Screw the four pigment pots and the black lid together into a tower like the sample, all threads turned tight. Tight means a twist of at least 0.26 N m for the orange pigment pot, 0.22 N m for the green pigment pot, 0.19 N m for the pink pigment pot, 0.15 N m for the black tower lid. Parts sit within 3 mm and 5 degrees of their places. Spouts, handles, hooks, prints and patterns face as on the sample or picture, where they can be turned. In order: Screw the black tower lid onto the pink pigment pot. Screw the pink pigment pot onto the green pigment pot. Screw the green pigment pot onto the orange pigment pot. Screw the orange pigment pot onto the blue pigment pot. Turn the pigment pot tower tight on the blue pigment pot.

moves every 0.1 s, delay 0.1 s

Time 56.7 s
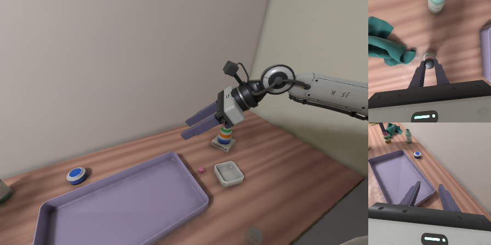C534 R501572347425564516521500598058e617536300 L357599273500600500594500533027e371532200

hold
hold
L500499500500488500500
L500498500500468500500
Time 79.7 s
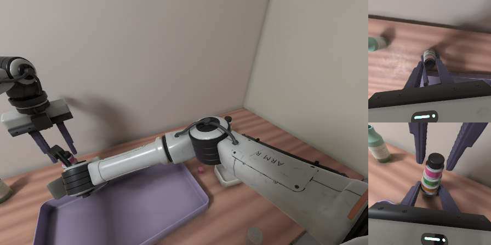C534 R404617339442564551566500575056e515555315 L405592338500600500567500574041e407528263

L500499500501447500500
L500501500501446500500
L499501500500446500500
L500500501500447499500
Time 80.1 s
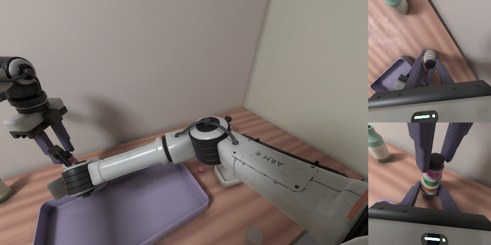C534 R404617339442564551566500575056e515555315 L405592338500600500493500600041e406526263

L500500501500451500500
L499500500500469500500
L500500500500489500500
L500500500500498500500
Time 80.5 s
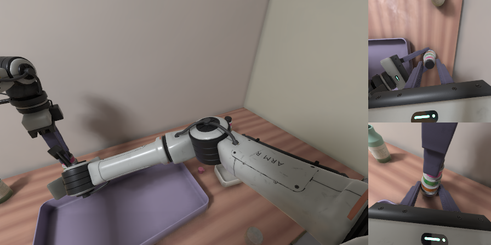C534 R404617339442564551566500575056e515555315 L405592338500600500440500580041e407526263

hold
hold
L500500500500500500460
hold
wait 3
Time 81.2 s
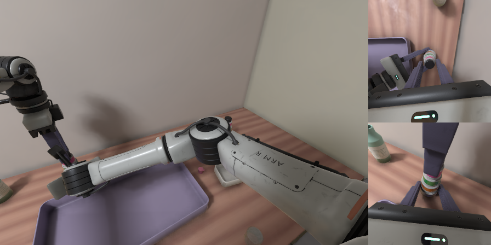C534 R404617339442564551566500575056e515555315 L405592338500600500439500580041e407526263

hold
L500501500500504500500
L500501500500523500500
L500502500500542500500
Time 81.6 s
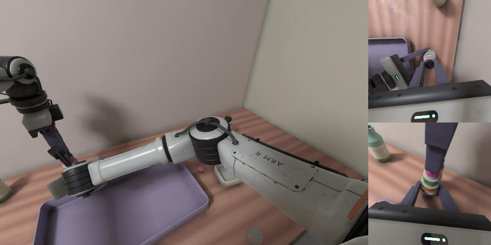C534 R404617339442564551566500575056e515555315 L405592338500600500441500581028e407526263

L500502500500551500500
L500502500500553500500
L500502500500554500500
L500502500499554500500
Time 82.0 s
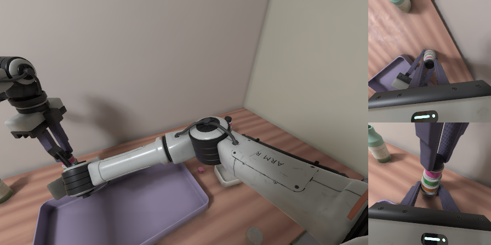C534 R404617339442564551566500575056e515555315 L405592338500600501507499600028e406527263

L500502500499553500500
L500502500499553500500
L500502499500554500500
L500502499500550500500
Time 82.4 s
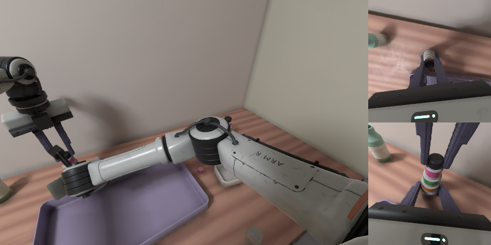C534 R404617339442564551566500575056e515555315 L405592339500600500577500564028e406528263

L499502499499531500500
L499502500499511500500
hold
hold
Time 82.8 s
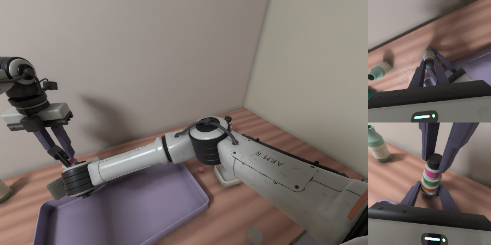C534 R404617339442564550566500575056e515555315 L405592338500600500598500522028e406529263

L500502499500500500514
hold
hold
hold
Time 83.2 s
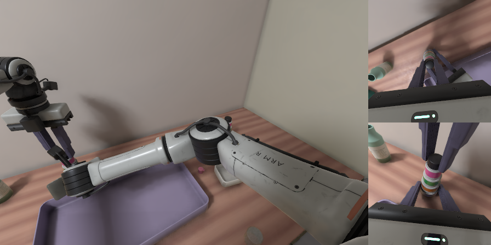C534 R404617339442564551566500575056e515555315 L405592338500600501598500521029e406529263

L499501500
hold
L500499501499496500500
L500499501500478500500
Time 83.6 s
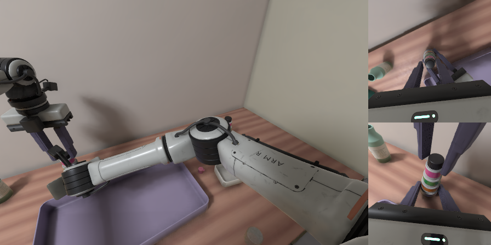C534 R404617339442564550566500575056e515555315 L405593338500600500598500522042e406529263

L500499500500458500500e500495499
L499499500500448500500
L501499501500447500500
L501500500500447500500
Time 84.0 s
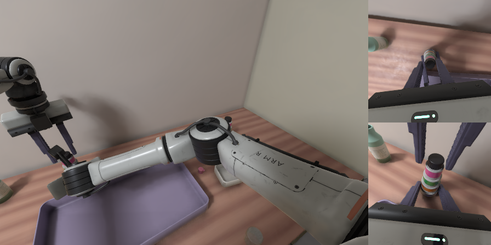C534 R404617339442564551566500575056e515555315 L405592338500600500567500574042e406528263

L500500500500447500500
L499500500500446500500
L500500501501446500500
L500500500501447500500
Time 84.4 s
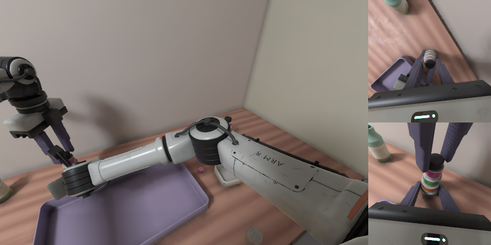C534 R404617339442564551566500575056e515555315 L405592338500600500493500600042e407527263

L500500500500447500500
L500501500500447500500
L500501500500447500500e502495500
L499500500500446500500
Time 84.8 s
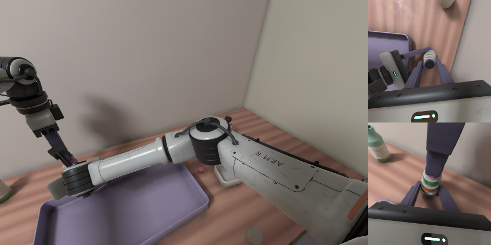C534 R404617339442564551566500575056e515555315 L405592338500600500424500565042e406527263

L500499501500446500500
L500500500501447500500
L500501500501447500500
L499501500500447500500
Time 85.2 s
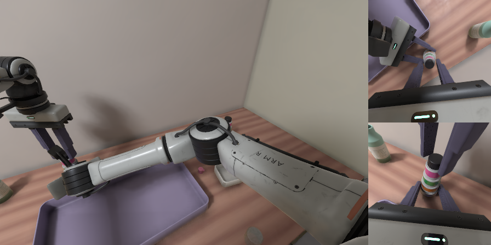C534 R404617339442564551566500575056e515555315 L405592338499600500400499490042e407525263

L500500500500447500500
L500500500500446500500
L500500500500450500500
L500500500500469500500
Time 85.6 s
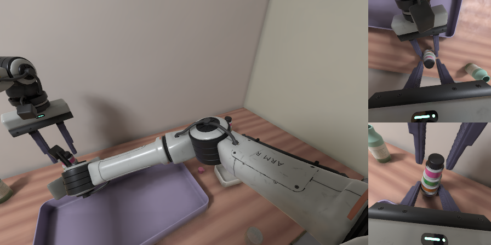C534 R404617339442564551566500575056e515555315 L405592338500600500437500422042e408524263

L500500500500489500500
hold
hold
L500500500500500500460
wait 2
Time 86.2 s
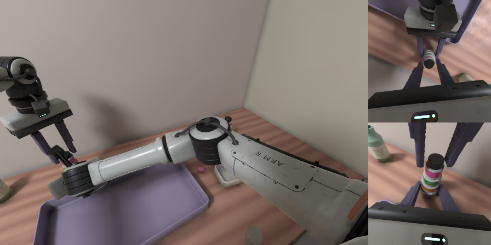C534 R404617339442564551566500575056e515555315 L405592338500600500453500412042e408524263

hold
hold
hold
L500501500500504500500
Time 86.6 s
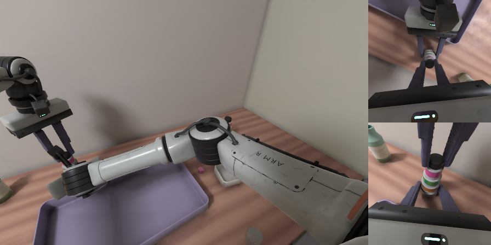C534 R404617339442564551566500575056e515555315 L405592338500600500453500412028e408524263

L500501500500523500500
L499501500500542500500
L499502500500551500500
L499502500500553500500
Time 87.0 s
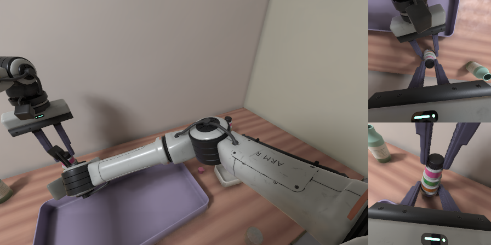C534 R404617339442564551566500575056e515555315 L405592338500600500421500439028e407524263

L500502500499554500500
L500502500499554500500
L500502500500553500500e499500500
L499502500500553500500
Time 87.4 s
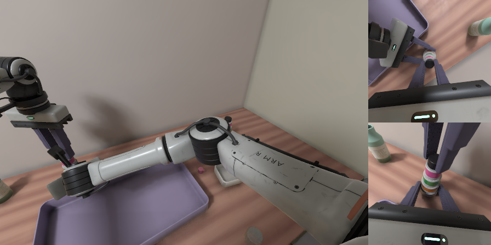C534 R404617339442564550566500575056e515555315 L405592338500600500401499515028e407526263

L499502500499553500500
L499502500499553500500
L500502500500554500500
L500502500500554500500
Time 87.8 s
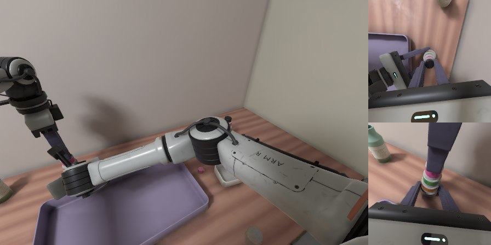C534 R404617339442564550566500575056e515555315 L405592338500600501441500581028e406526263

L500502500499554500500
L499502500499553501500
L499502500500553501500
L499502500500554500500
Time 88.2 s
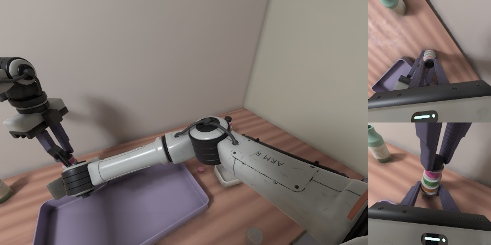C534 R404617339442564551566500575056e515555315 L405592338500600501517499599028e406527263

L499501500499554500500
L500501500499553501500
L500502500500553501500
L499502499500550500500
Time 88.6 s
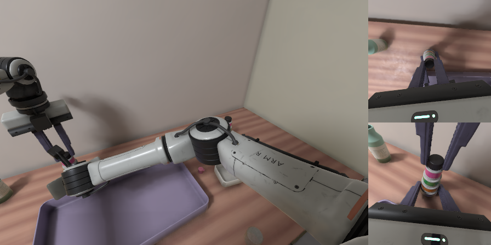C534 R404617339442564551566500575056e515555315 L405593338500600500583500556028e406528263

L499501500500531500500
L499501500499511501500
hold
hold
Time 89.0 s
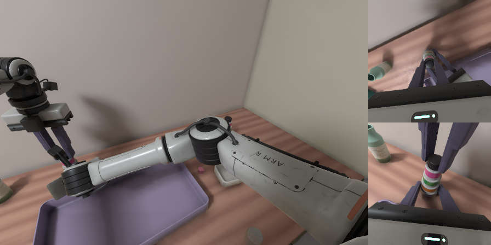C534 R404617339442564550566500575056e515555315 L405593338501600500598499522028e406529263

L499501500500500500513
hold
hold
hold
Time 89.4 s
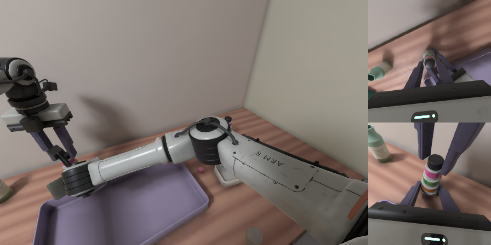C534 R404617339442564551566500575056e515555315 L404593338501600500598499522041e406529263

L501500500500496501500
L501499500500478500500
L500499500500458500500e501495500
L500499500500449500500
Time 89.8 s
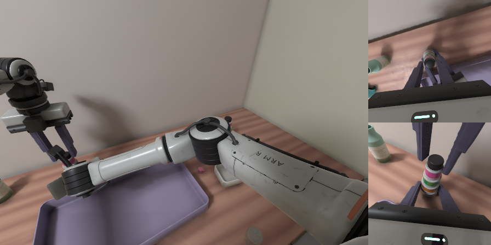C534 R404617339442564551566500575056e515555315 L405593338500600500590500543041e406529263

L500498501500447500500
L500499501500447500500
L500500500500447500500
L500500500500446500500
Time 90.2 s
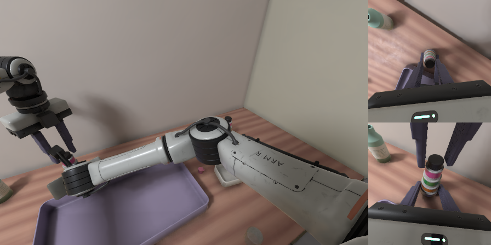C534 R404617339442564551566500575056e515555315 L405592338500600500533500594041e407527263

L500500500501446500500
L500500500501447500500
L499500500500447500500
L500501500500446499500
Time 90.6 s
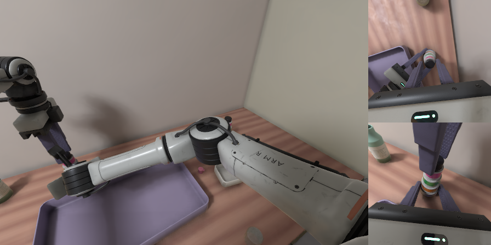C534 R404617339442564551566500575056e515555315 L405592338500600500455499589041e406527263

L501501500500447500500
L499500500500447500500e502495500
L500500501500447500500
L500500501500446500500
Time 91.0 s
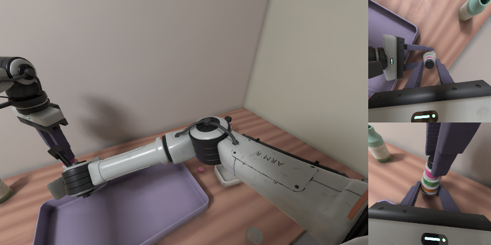C534 R404617339442564551566500575056e515555315 L404592338500600500405500530041e407526263

L500500500500446500500
L499500500500447500500
L499500500500447500500
L500500500500447500500
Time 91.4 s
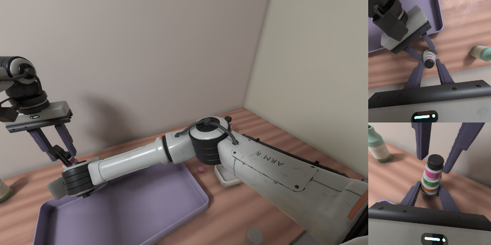C534 R404617339442564551566500575056e515555315 L405592338500600500412500452041e408525263

L500500500500450500500
L500501500500469500500
L500501500500489501500
L500500500
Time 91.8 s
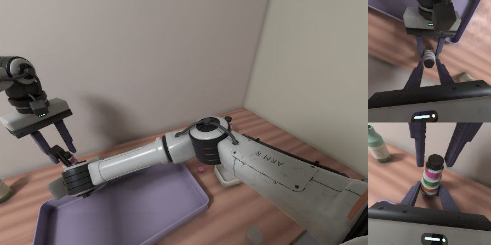C534 R404617339442564551566500575056e515555315 L405592338500600500452500412041e408524263

L500500500500500500500
L500500500500500500460
hold
hold
hold
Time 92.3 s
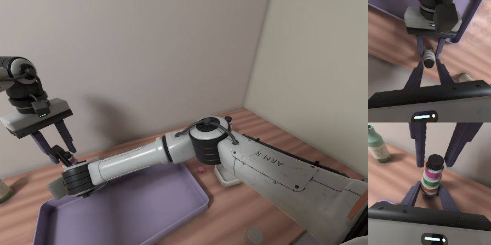C534 R404617339442564551566500575056e515555315 L405592338499600500453499412039e408524263

hold
hold
L500500500500504500500
L500501500500523500500
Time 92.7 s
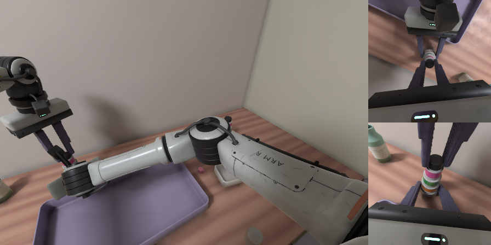C534 R404617339442564551566500575056e515555315 L405592338499600500452500412027e408524263

L500502500500542500500
L500502500500551499500
L499502500499553499500
L500502500499554500500
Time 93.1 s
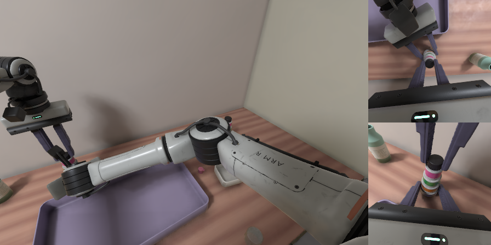C534 R404617339442564551566500575056e515555315 L405592338500600500410500456027e407525263

L500502500500554500500e499499499
L499502499500554500500
L499502500499553500500
L499502500499554500500
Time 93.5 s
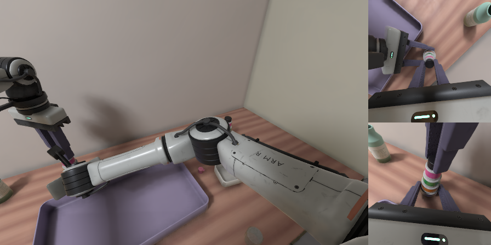C534 R404617339442564551566500575056e515555315 L405592338500600501406499534027e407525263

L499502500499554500500
L499502499500554500500
L499502499500554500500
L499502500499555500500
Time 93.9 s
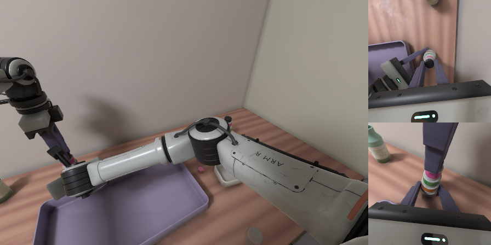C534 R404617339442564551566500575056e515555315 L405592338500600501458499591028e406526263

L500502500499555501500
L502502500500556501500
L502502499499556500500
L501502499499556500500
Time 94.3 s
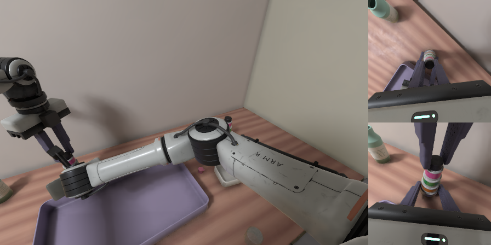C534 R404617339443564552567500574056e514555315 L405593338500600501535499594029e406527263

L500502500499555500500
L500502499499556500500
L500502499499553500500
L500502499500533500500
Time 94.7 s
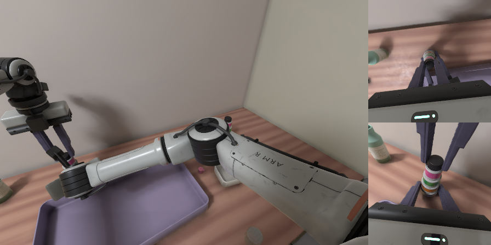C534 R404617339443564552567500574056e514555315 L405593338500600500591499541028e406529263

L500502499500513500500
hold
hold
R500501501499498500534 L500501500499502500538
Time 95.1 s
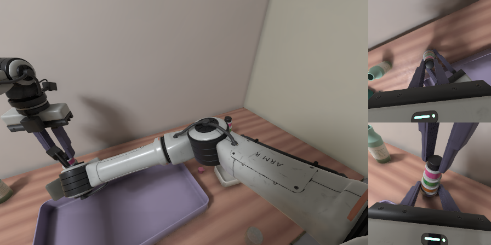C534 R404617339443564552567500574056e514555315 L405593338501600501597499523028e406529263

hold
hold
hold
hold
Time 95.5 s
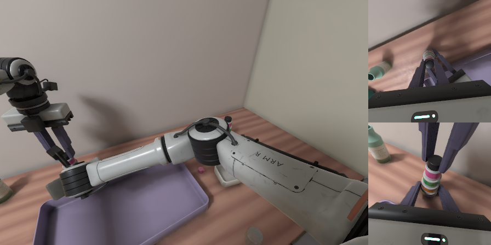C534 R404617339443564551567500574066e514555315 L405593338501600500597500523034e406529264

R499499500500499500500 L500501500
L500500500
hold
R501499499 L500498500
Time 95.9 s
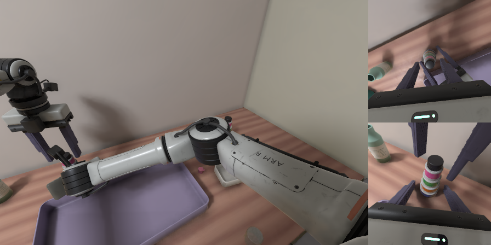C534 R404617339442564551566500575090e515555315 L405593338501600500598499522066e406529263

R506491495 L500490499
R512482490 L500480498
R520471483 L501468497
R525464478e518477513 L501460496
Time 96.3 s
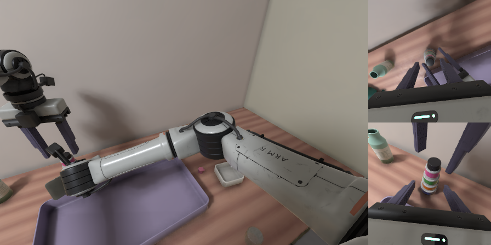C534 R408612336442564550566500575090e517552317 L405587338501600500598499522066e406527263

R525465479e516474511 L501461496
R521470482e513480508 L501467496e508482499
R516478486 L500476497
R511484490 L500482499
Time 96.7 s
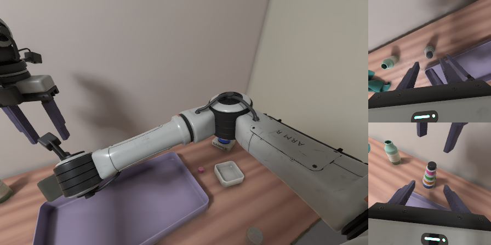C535 R418597327442564550566500575090e525543322 L405571336501600500598499522066e409519262

R506492495 L500492499
L500497500
hold
hold
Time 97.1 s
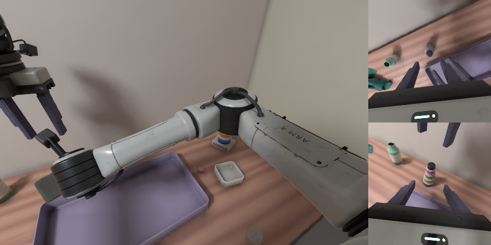C534 R420594325442564550566500575090e526541323 L405568336501600500598499522066e411517263

hold
hold
hold
hold
